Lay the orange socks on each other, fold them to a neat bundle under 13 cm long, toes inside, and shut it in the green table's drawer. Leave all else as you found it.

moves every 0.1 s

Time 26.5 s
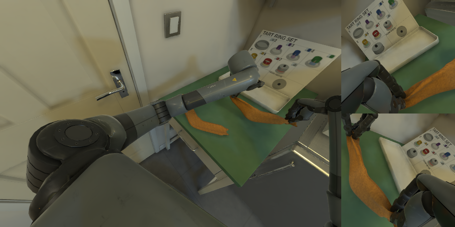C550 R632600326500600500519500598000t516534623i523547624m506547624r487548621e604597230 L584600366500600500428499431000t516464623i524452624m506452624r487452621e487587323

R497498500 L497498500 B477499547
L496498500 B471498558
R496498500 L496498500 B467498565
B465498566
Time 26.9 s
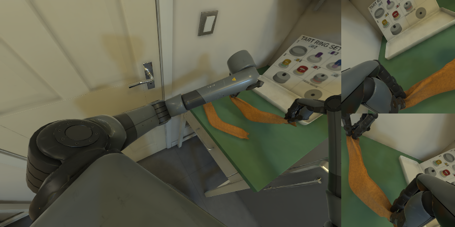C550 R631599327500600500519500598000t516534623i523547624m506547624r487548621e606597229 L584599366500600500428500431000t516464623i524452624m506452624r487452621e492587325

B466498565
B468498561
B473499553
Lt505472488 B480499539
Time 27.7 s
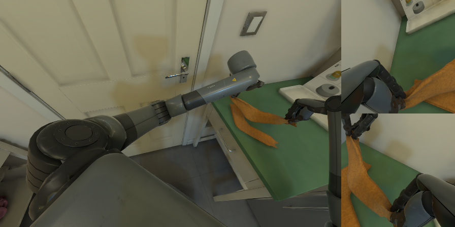C550 R632600326500600500519500598000t516534623i523547624m506547624r487548621e604597230 L584600366500600500428500431000t515464623i524452624m506452624r487452621e488587323

hold
hold
hold
hold
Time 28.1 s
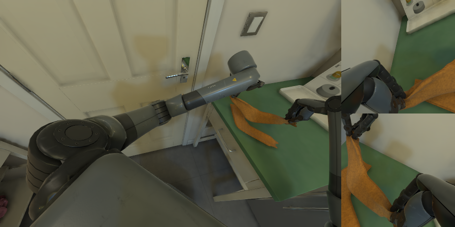C550 R632599326500600500519500598000t516534623i523547624m506547624r487548621e604597230 L584599366500600500428500431000t515464623i524452624m506452624r487452621e488587323

hold
hold
hold
hold
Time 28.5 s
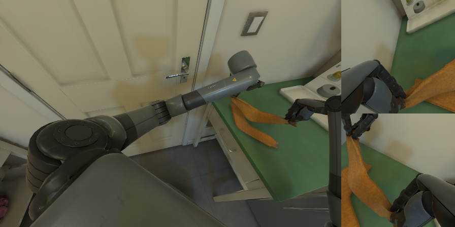C550 R632600326500600500519500598000t516534623i523547624m506547624r487548621e604597230 L584599366500600500428500431000t515464623i524452624m506452624r487452621e488587323

R493500494500504500500 L500500499500504500500
R485500488500508500500 L500500499500508500500
R476501482500512500500 L498501498500512500500
R470501478500516500500 L497501497500515500500
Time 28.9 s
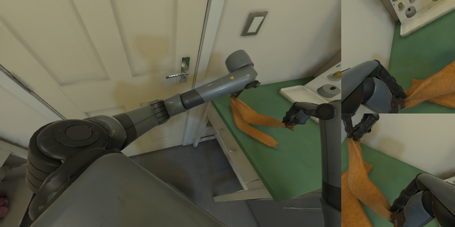C550 R626600322500600500529500596000t516534623i523547624m506547624r487548621e602601226 L584600366500600500421500439000t515464623i524452624m506452624r487452621e487587324

R468501476500518500500 L498501497500516500500
R468501476500518500500 L499501498500517499500
R468502476500517501500 L499501498500517499500
R469503477499517501500 L499502498500516500500
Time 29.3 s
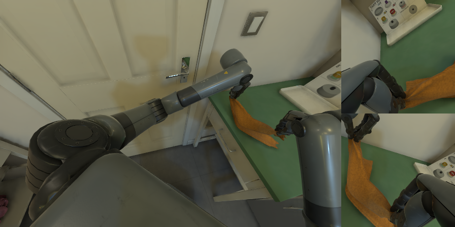C550 R611600310500600501555499583000t516534623i523547624m506547624r487548621e595608220 L583600364500600500407500463000t515464623i524452624m506452624r487452621e484587325

R477509482499514500500 L501509498500513500500
R487517488499510500500 L505517500499509500500
R500521496 L510521503499505500500
R510521503 L513520505
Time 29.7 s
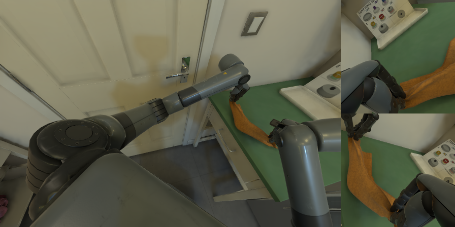C550 R607606306500600500565500576000t516534623i523547624m506547624r487548621e591612215 L586606365500600500403500474000t515464623i524452624m506452624r487452621e485587325

R515520506 L515519505
R516518506 L515517505
R515516505 L515516505
R515516505 L515516505e511491500
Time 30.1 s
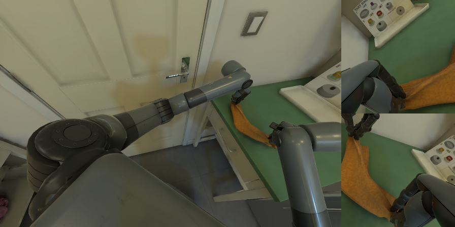C550 R613614309500600500565500576000t516534623i523547624m506547624r487548621e591612213 L592614367500600499403500474000t515464623i524452624m506452624r487452621e491585324

R515517506 L515517505e510488502
R515517506 L515516507e513488499
R514515505 L514515506
R512513504 L512512504
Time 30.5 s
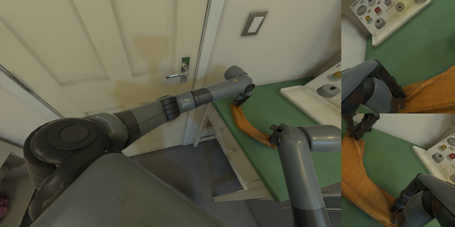C550 R619621311500600500565500576000t516534623i523547624m506547624r487548621e591612212 L598621369500600499403500474000t515464623i524452624m506452624r487452621e497580323

R507507502 L506507502
R502502500
hold
hold
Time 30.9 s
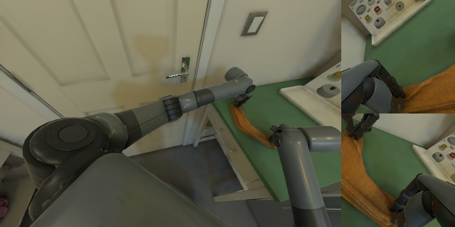C550 R621623312500600500565500576000t516534623i523547624m506547624r487548621e591612212 L600623370500600500403500474000t515464623i524452624m506452624r487452621e499579322

hold
hold
hold
R500499500t503525490 L500499500
Rt503519493i499491495m500499498r500504501 Lt504479492i499510496m500502498r500496500
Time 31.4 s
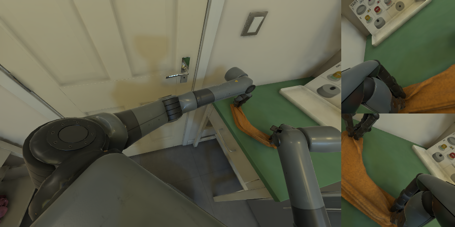C550 R621623312500600500565500576000t516534623i523547624m506547624r487548621e591612212 L600623370500600500403500474000t515464623i524452624m506452624r487452621e499579322

R500499500t501503499i501508501m500511501r499514501 Lt502497498i501492501m500489500r499484502
Rt501489501i502523501m500522501r498526502 L500499500t501512501i502479501m500477502r498477500
Rt500485501i502523501r498518500 Lt501517501i502480500m500481501r498481501
Rt500484501i502519500m500512500r499509499 Lt501517501i502480498m500487500r499491499
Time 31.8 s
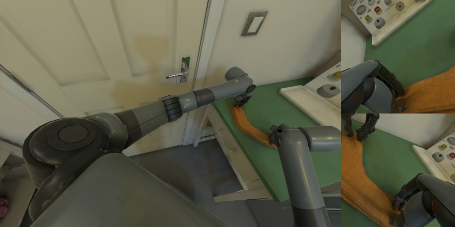C550 R621623312500600500565500576013t517531623i525560625m506561624r486566622e591612212 L600623370500600500403500474012t517468623i525441626m506437625r486435622e499579322

Rt500493501m500508500r500504499 L500500500t500508500i501489499m500493499r500495499
R500498500t500498500i500503500 L500499500
R500491500 L500493500i500499500
R500482500500499500500 L500485500
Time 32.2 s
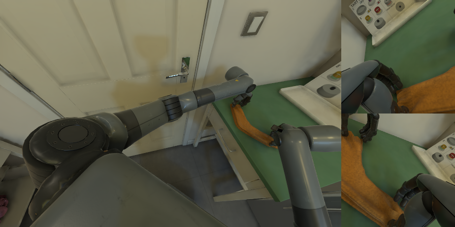C550 R621622312500600500565500576036t517520624i526574625m506572624r485572621e592612213 L600622370500600500403500474036t517480623i526427625m506427624r485428621e499578322

R500478499502491500500i500499500 L500482500
R501479499503481500500 L500483500501499500500
R503487498504474500500 L502490499504497498500
R503494499505471500500 L504496500507495495500
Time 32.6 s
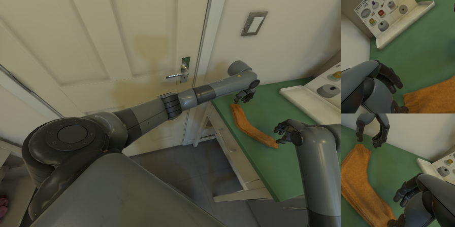C550 R622613312500600504545497589036t517521623i526573625m506573625r485573621e595609211 L601615370501600502404502472036t517480623i526427624m506427624r485427621e498578323

R503499499505470500500 L503501500510492491500e480519502
R503501499505469500500 L500501501512489487500
R503502499505469500500 L494501500513489483500
R503502499505470500500 L489500499513489479500
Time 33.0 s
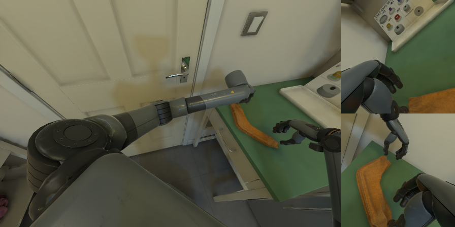C550 R623613311497599510501490599036t517520623i526573625m506573624r485573621e600605206 L601614371517596520411524461036t517480623i526427624m506427624r485427621e488588323

R503504499506469500500 L483501497512491477500
R503506499505469501500 L478500493511494476500
R503510499505470501500 L470499488511498474500
R503514499505472500500 L463499483511503473500
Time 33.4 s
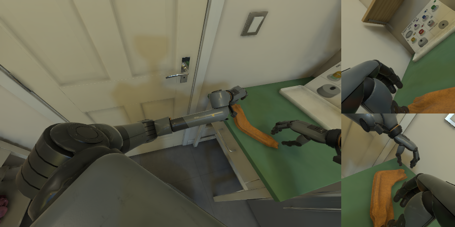C550 R624616311491598516457482589036t517520623i526573625m506573624r485573621e604601209 L592613369546580538430559461036t517480623i526427624m506426624r485427621e471607311

R502517499503482500500 L457500480511507474500
R501517500501493500500 L454503478511509477500
R498516501 L456510477510511481500
R496513502 L459519475509512484500
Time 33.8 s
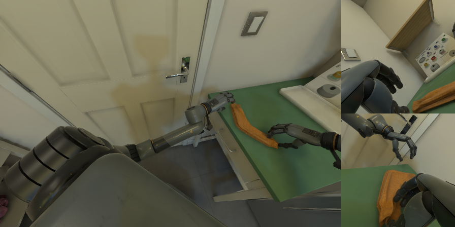C550 R624623311488598517444479580036t517520623i526573625m506573624r485573621e604601211 L575614359574554541450584480036t517480623i526427624m506427624r485427621e455620289

R493508505 L468530472506514487500
R490506508 L476541470503515490500
R488506510 L486549470500516494500
R487506510t502504500i500499500r500499500 L494552470498516498500
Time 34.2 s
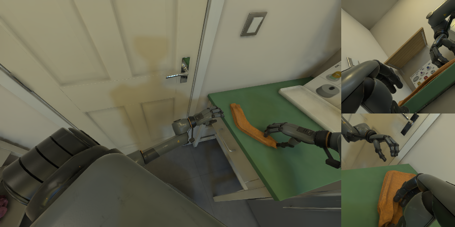C550 R622623314489598517444480580044t514512623i526573625m506573624r485573621e604602213 L565629346588540526460592495036t517480623i526427624m506426624r485427621e446622281

Rt503511500i500497500m500499500r501494500 L498549473496515501500
R495507503t504517499i500494499m500497500 L499543476496514502500
R497507502t504523497i499492498m500496499 L499532482497511501500
R497507503 L498523487497508501500
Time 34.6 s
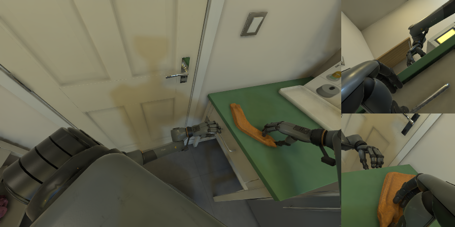C550 R620623315489598516443481580034t515518623i525567624m506570624r486567621e604602213 L564647334591541507459591499036t517480623i526427624m506427624r485427621e446621284

R498506502t503514498m500497499r500498500 L500511494498505501500
Rt502504500i500500501m500498500r500497500 L500503499
Rt501499501r500497500
R498503501t501498501i500501501r500497500
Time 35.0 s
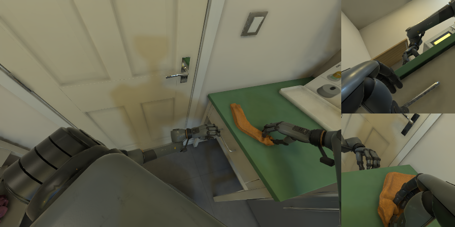C550 R619624315489598517444480580021t516528622i525565624m506567624r486564621e603602213 L564649332591542502458591499036t517480623i526427624m506427624r485427621e446621286

Rm500499501r500497500
Rt501498501
R500504500 L501501500
Rm500499500r500499500 L502501500
Rr500499500
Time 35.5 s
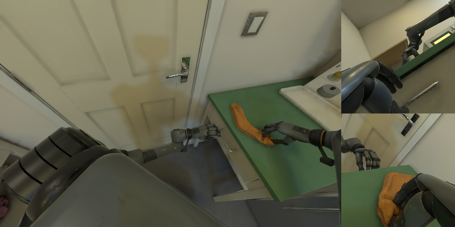C550 R619624315488598517444479580022t516528623i525565624m506566625r486561621e603602213 L564650332591542502458591499036t517480623i526427624m506427624r485427621e446621286

hold
Rr500499500
R499504500
R499504501497500498500t501504500i500497500m500498500
R498506502492500494500t502513497i499491498m500495498
R498506502491500494500t503523493i499486496m500492498r500499500
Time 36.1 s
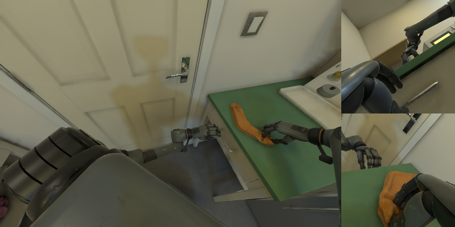C550 R619624315493599512443486581017t516530623i525562624m506564624r486560621e604601214 L564650332591542502458591499036t517480623i526427624m506427624r485427621e446621286

Rt503525491i499486495m500492497r500498500
R500503501498500499500i499489496m500494498r500497500
R500502499t502514494i499489497m500495499r500497500
Rt503514494r500497500 L500500500
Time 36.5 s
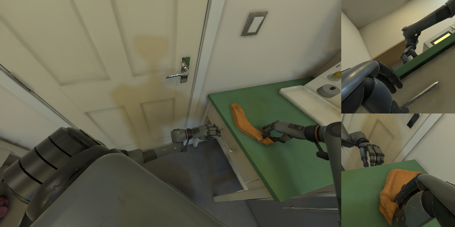C550 R619625316495600507442491581000t517542619i524557622m506557622r486558621e605600215 L564650332591542502458591499036t517480623i526427624m506427624r485427621e447621286

Rt503514494i499488496m500496499
Rt503516494i499487495m500496499r500497500
Ri499487495
Ri499486495m500496499r500497500
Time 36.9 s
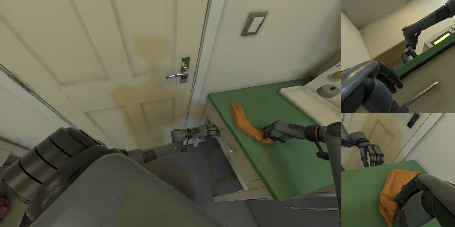C550 R619625315495600507442491581000t516543620i524557623m506555622r487555621e605600215 L564650332591542502458591499036t517480623i526427624m506427624r485427621e446621286

Rt504517493i499485495m500495499
Rr500498500
Rt504518492i499485494m500495498
Rt504519492i499484494m500494498r500498500
hold
R500499501498501499500t504520491
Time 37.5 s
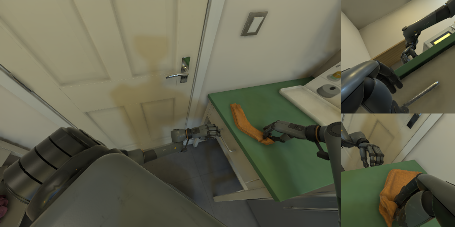C550 R619624316495600508442491581000t516542621i524556624m506553623r487551621e605600215 L564650332591542502458591499036t517480623i526427624m506427624r485427621e446621286

R499492502496501498500i499483493m500494497r500498500
R496482506495501497500t504521490
R494472511496501496500
R491470515497502497500
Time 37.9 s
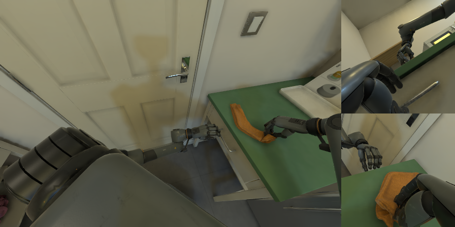C550 R618619317498600502443497582000t516542621i524555625m506553623r487549621e607597219 L564650332591542502458591499036t517480623i526427624m506427624r485427621e446621285

R488473519498503499500m500493497e501493522
R486478522499504500500
R485483525500504500500
R484488527501504500500
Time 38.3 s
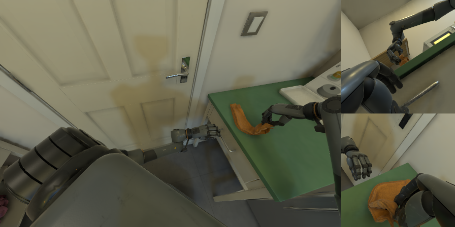C550 R612608327500600500447500585000t516542621i524555625m506553624r487549621e608594229 L564650332591542502458591499036t517480623i526427624m506427624r485427621e446621285

R483494528501504500500
R483501528500505499500
R483508528500504500500
R485516525501504500500
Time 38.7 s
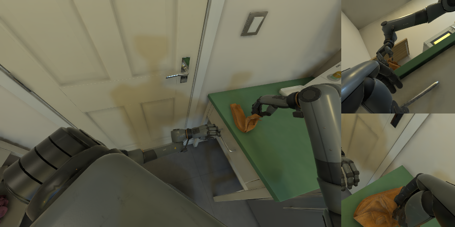C550 R605608339500600499453501588000t516542621i524555625m506553624r487549621e605592238 L564650332591542502458591499036t517480623i526427624m506427624r485427621e446621286

R488523520501503500500
R491525513501502500500
R495522508
R498515503
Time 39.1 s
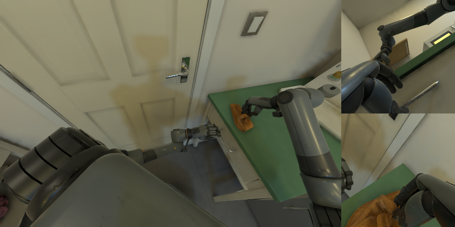C550 R601616345500600500456500590000t516542621i524555625m506553624r487549621e601595241 L564650332591542502458591499036t517480623i526427624m506427624r485427621e446621285

hold
hold
R500500500
hold
Rt504521491m500494497
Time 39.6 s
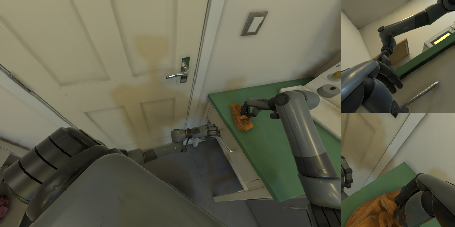C550 R601619346500600500456500590000t516542621i524555625m506553624r487549621e601595241 L564650332591542502458591499036t517480623i526427624m506427624r485427621e446621286

R499500503t503512495i499491496m500500499r500506500
R499500507t501493501i501506500m500512501r499512501
R499500511t501479502i501513500m500517500r498521500
R499501513t501476503i501515500r499516500
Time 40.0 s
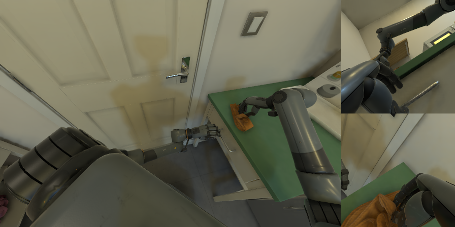C550 R601619348500600500456500590008t517537622i525560625m506562624r486560622e600594244 L564650332591542502458591499036t517480623i526427624m506427624r485427621e446621286

R498501518i501514500m500511501r499509499
R498501522500501499500t500493500i501507500m500506501r499506499
R498500525499502499500
R498499526498505499500m500501500
